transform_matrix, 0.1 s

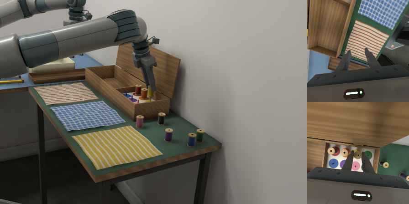R 777 -64 868, 34 -1 -94, -1 -100 0, 30. L 545 266 954, 0 0 -100, -87 -49 0, 54. Base. Camera -29 -1290 1382, 52 77 -37, 84 -53 8
right matrix: 0.941 -0.012 0.338 0.777 -0.011 -1.000 -0.006 -0.064 0.338 0.002 -0.941 0.868; gripper: 0.030
left matrix: 0.492 -0.871 0.002 0.545 -0.871 -0.492 0.000 0.266 0.001 -0.001 -1.000 0.954; gripper: 0.054
base: 0.000 0.000 0.000

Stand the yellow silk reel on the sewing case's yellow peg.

right matrix: 0.941 -0.011 0.339 0.777 -0.010 -1.000 -0.005 -0.064 0.339 0.001 -0.941 0.866; gripper: 0.028
left matrix: 0.492 -0.870 0.002 0.545 -0.870 -0.492 0.000 0.266 0.001 -0.002 -1.000 0.954
